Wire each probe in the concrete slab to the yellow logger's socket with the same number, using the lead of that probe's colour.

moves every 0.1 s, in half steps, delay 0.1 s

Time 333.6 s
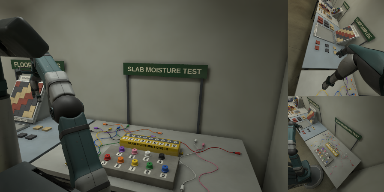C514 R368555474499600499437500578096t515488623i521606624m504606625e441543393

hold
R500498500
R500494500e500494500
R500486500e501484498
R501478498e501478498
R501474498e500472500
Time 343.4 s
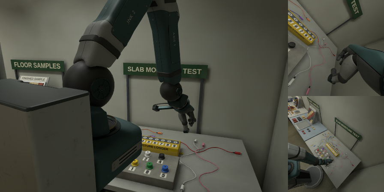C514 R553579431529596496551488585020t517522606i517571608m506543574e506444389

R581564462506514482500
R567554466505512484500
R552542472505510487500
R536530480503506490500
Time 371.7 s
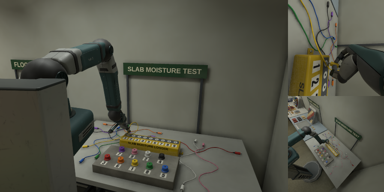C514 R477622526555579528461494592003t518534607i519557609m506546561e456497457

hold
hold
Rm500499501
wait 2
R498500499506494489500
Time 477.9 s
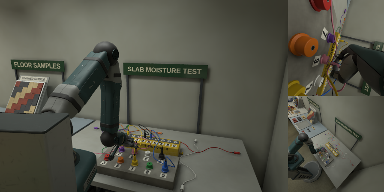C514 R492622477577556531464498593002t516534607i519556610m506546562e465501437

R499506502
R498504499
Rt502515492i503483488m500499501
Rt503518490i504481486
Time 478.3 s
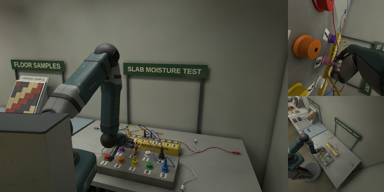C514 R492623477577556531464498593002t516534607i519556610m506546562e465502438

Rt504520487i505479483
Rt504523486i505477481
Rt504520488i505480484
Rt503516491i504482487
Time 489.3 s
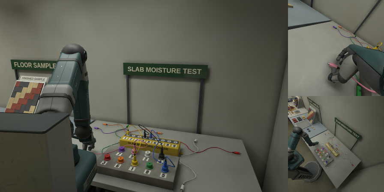C514 R420641487475597507526500597017t517525606i517570607m506543575e430502445

R498512499
hold
Ri500495500
R500500500i500495500
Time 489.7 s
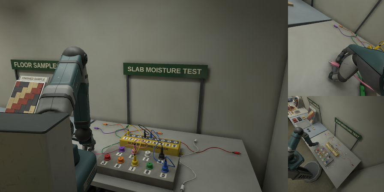C514 R420643487475597507526500597011t517529606i517565608m506543575e430505447

Rt500501500
Rt500502500i500495500
Rt500503500i500495500
Rt500504500i500495500
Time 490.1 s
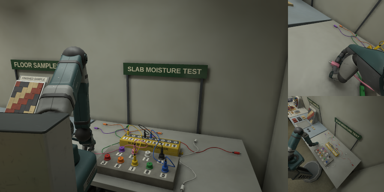C514 R420643487475597507526500597006t517531606i518560608m506543575e430505447

Ri501495500
Rt501503500i501495500
Rt501500499i501498498m500500499
R500500500499502502500t500502498i500497497m500500497
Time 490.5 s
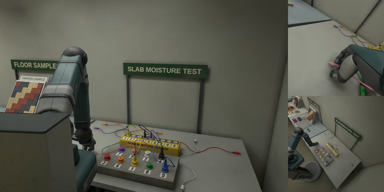C514 R420643487475597507526500597003t518533607i519557609m506543575e430505447

R500500500505516514500t500502498
R501502498510530526500t500504498i500496498m500500497
R502504497516540535500m500500497
R502504497521542542500
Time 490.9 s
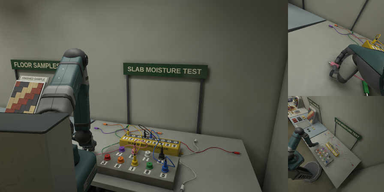C514 R420643487464592516540500592003t518533607i518557608m506544571e430507448

R501504496528538542500i501495498m500500497
R501504496529534541500
R502504497529526538500m500500497
R501504498525520530500
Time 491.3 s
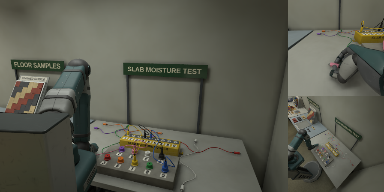C514 R419643488445569546565500576003t518533607i518557609m506544568e430521455

R501504498516510518500
hold
hold
R500500500
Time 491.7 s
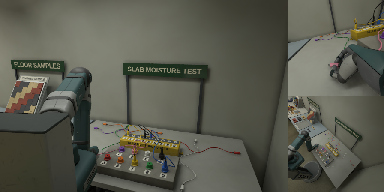C514 R419643488442561554568500573002t518533607i518557609m506544566e430527457

Rt500505497i501493496
Rt501514493i503486491m500500501
Rt503522486i505478484m500501500
Rt503526482i506475480m500501498
hold
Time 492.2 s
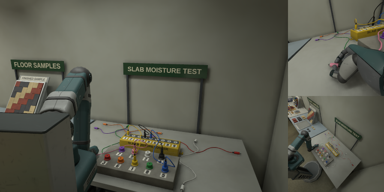C514 R419643488442561554568500573003t518533607i518557609m506544566e430527457

R500498500m500500497
R502490501i506475480m500500498
R502460501
R504428501496502499500
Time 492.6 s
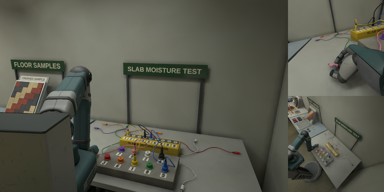C514 R419641488442562554568501573003t518533608i519556608m506545563e430526457

R509402502483502499500t504527480
R515388504468504498500
R525380504463506499500
R533380503463508499500
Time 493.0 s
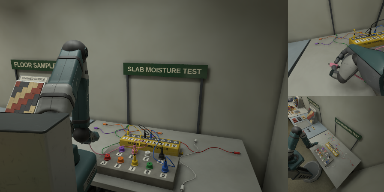C514 R422620488444570545570511571003t519533609i519556608m506545563e432499442

R543380503474510497500t502528478i506477481
R551382507488508496500
R555384508500504490500
R558386507508498483500
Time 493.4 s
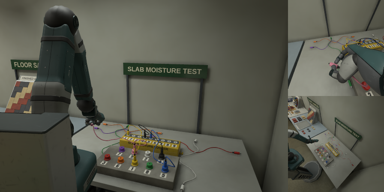C514 R431594489448577537575519564003t520533609i519556608m506545563e436475409

R561390507514496478500
R561392507520494475500
R562394508523492470500
R562398508523492464500
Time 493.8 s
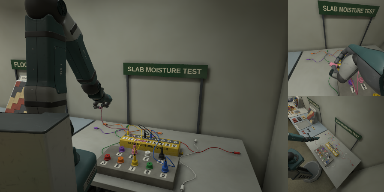C514 R444571491460580545574499568003t520533609i519556608m506545563e437469386

R568402507514492463500
R577408509501494463500
R590424512493496464500
R604442513487496462500
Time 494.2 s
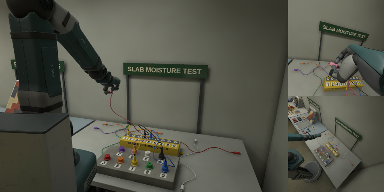C514 R460550493479585549566475571003t520533609i519556608m506545563e434468373

R613460515484496462500
R619476514483498464500
R621490514482496465500
R623502512480494464500
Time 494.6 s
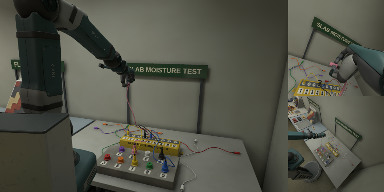C514 R484543496502592538556467576003t520533609i519556608m506545563e436468377

R623514512479494466500
R623524512477492467500
R620534513477490467500
R617542513478490470500
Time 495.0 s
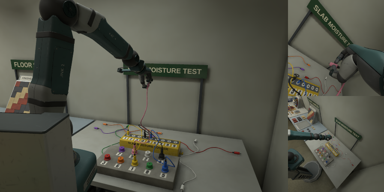C514 R511546499524594524543468585003t520533609i519556608m506545563e444470390

R613554512477488471500
R607564510477488471500
R601576511478486473500
R591588510477486474500
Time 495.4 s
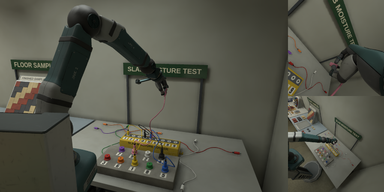C514 R534557501542590510529476593003t520533609i519556608m506545563e456475404

R572602508479484476500
R551614507480482477500
R528624504482482481500
R512628501485484483500t500528478
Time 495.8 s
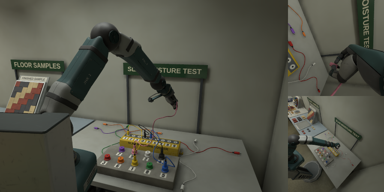C514 R549579503556582503514488598003t520533609i519556608m506545563e469486416

R503630500489488489500
R498626499493492492500
R497612500
R497598500
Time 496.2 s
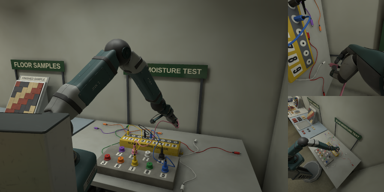C514 R550606503563578501505494600003t518533609i518556608m506545563e478499426

R497578500
R499558502
R499532502
hold
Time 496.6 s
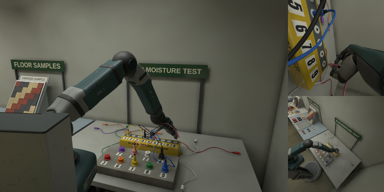C514 R550622503563578501505494600003t518533609i518556608m506545563e483510432

R498500499
hold
hold
R497500500499494492500
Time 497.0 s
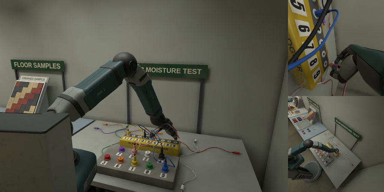C514 R550622503563578502505494600003t518533609i518556608m506545563e483510432

R493502499497488485500
R491504498495486481500
R493504499498488480500
R496502499
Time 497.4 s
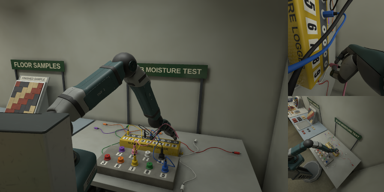C514 R549622503571570505497496600003t518533609i518556608m506545563e483511433

R498500499500498497500
hold
hold
R501502498
hold
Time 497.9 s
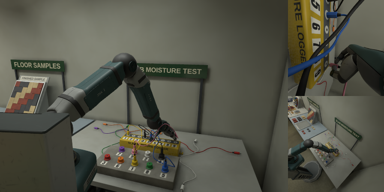C514 R549622503573568506495496600003t518533609i518556608m506545563e483511433

R500506500
R500508500
R500510500
R500510500
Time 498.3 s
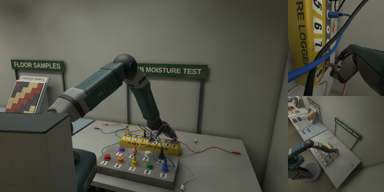C514 R549624503573568506495496600003t518533609i518556608m506545563e483512433

R500508500
R500510500
hold
hold
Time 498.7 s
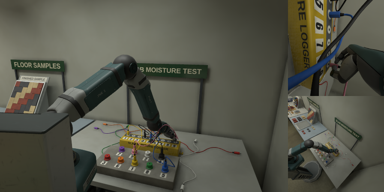C514 R549624503573568507495496600003t517533609i518556608m506545563e484513434

hold
R501502498
R501498498
R498494499
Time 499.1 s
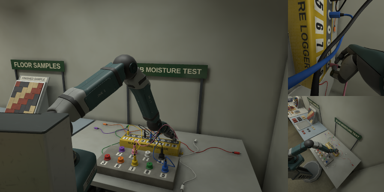C514 R549624502573568506495496600002t517533609i518556608m506545563e483513434

R497494498
R497500498
R500506500
R500510500
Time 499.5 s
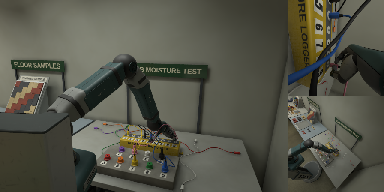C514 R548624502573568506495496600002t517533609i518556609m506545563e483512434

R500510500t503528477i505476482
hold
hold
hold
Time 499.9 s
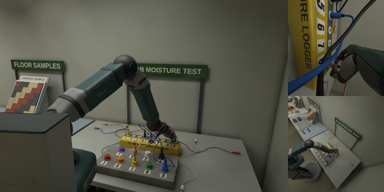C514 R548625502573568507495496600002t517533609i519556609m506545563e483513434

hold
R501508498499500502500
R501512498499502504500
R502514497501504506500
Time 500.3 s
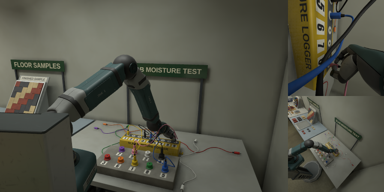C514 R548625502573568506495496600002t517533609i519556609m506545563e483513434

R504514498501504506500t504526478i506475479
R502514497499504507500t505524480i506474477
R501516496t504523483
R501516496499502504500t505525483i507471475
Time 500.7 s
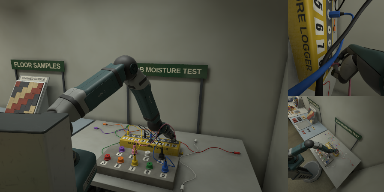C514 R549626502570571505498495600000t516537605i518559611m506545563e484514434

hold
hold
R501512496
hold
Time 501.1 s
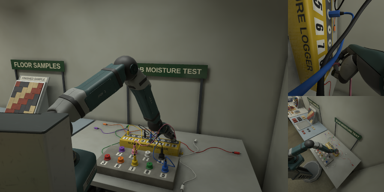C514 R549626502569572505498495600000t515537605i518559611m506545563e484514434

hold
R500512497
hold
hold
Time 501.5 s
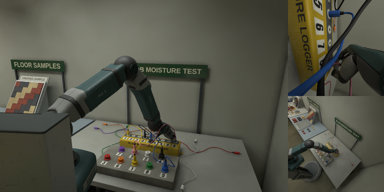C514 R549626502569572505499495600000t515537605i518559611m506545563e484514434

hold
R500514497
R498516496
R499518494
R501520496
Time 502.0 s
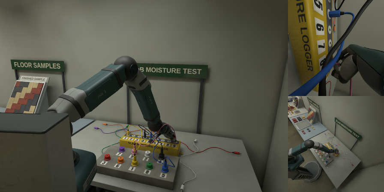C514 R549627502570572505499494600000t514537605i518559611m506545563e484514434

hold
hold
R499522494
R499524494
R499526494
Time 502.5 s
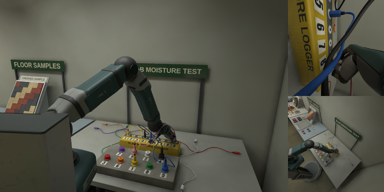C514 R549627502570571505499494600000t514537604i518559611m506545563e484514434

R499528494
hold
hold
hold
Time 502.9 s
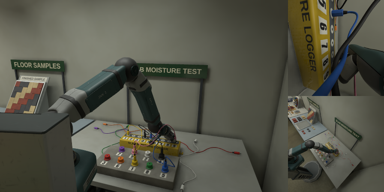C514 R549628502570572505499494600000t513537605i518559611m506545563e485515435

hold
hold
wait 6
R498516496
R498518496
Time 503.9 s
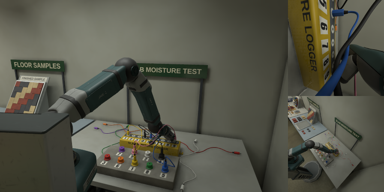C514 R549629502570572505499495600000t514537605i518559611m506545563e485516435

R498520496
R498522496
hold
hold
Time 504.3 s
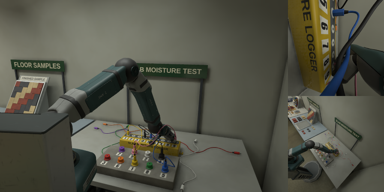C514 R549629502570571505499494600000t514537605i518559611m506545563e485516435

hold
hold
R497510498
R496500502t506520489i506476483
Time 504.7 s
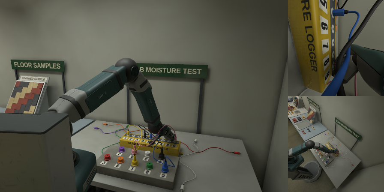C514 R549629502570572505499494600000t514536605i518559611m506545563e485516435

R498498503t502507496i502491495
Rt500499500i500501500
Rt500497499i500504500
Rt499495499i499507500
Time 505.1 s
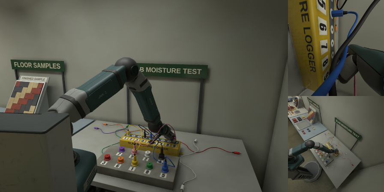C514 R549629502569572505498495600003t514534606i518559611m506545563e484515435

Rt501494501i499507498m500499505
Rt503498501i500503497m500500506
R501500498t503501501i500500498m500501507
Ri500498498m500500506
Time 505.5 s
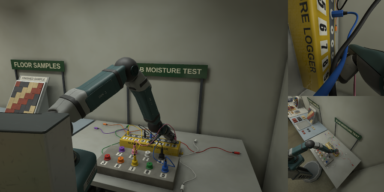C514 R549629503569572505498495600010t515530606i518565609m506544568e484515435

Rt501501500i500498499m500499505
R500498500m500500502
R500488500t501500500m500500502
R500480500
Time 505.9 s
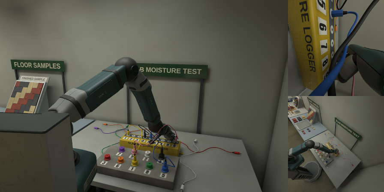C514 R549627502569572504498495600007t517531606i518563608m506544573e484514434

R500484500
R500494500
R499500502
Rt500504500i501495500
hold
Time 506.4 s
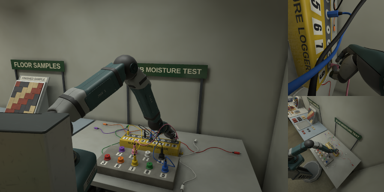C514 R549626502569572504498495600007t517531606i518563608m506544574e484513434

Rt500504500i500495500
Rt500503500i500495500
Rt500497500i500495500
Ri500497500
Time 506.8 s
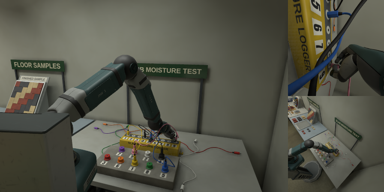C514 R549626502569572505498495600000t517535607i518557608m507544574e484513434

Rt501501498i501497498m500500499
Rt501504498i501497498
Rm500500498
Rt500504499i500497499m500500498
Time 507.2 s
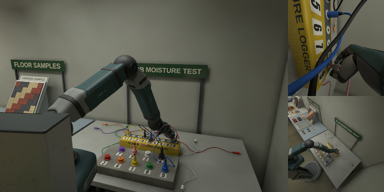C514 R549626503569572505498495600000t518535605i519553607m507544573e484513434

hold
Rt500503499i500498499m500500499
Rt500504499i501497499m500500499
hold
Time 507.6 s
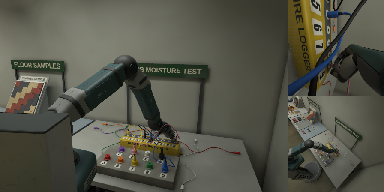C514 R549626503569572505498495600000t518538604i519551606m507544571e484513434

Rt500499500i500502500m499500500
Rt499493502i498510501m500500502
Rt499489502i498516501m500500504
Rt499489502i498514501m500500502
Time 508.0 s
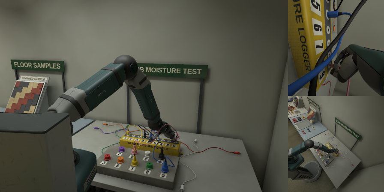C514 R549626503569572505498495600000t518536605i519556607m506544572e484513434

Rt500492502m500500502
Rt500497500
hold
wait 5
R504498498499502502500
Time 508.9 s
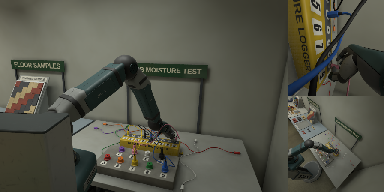C514 R549626503569572505498495600014t518527606i518567607m506544574e484513434

R508498499499504504500
R511496499501504506500
R510498497501504506500
hold
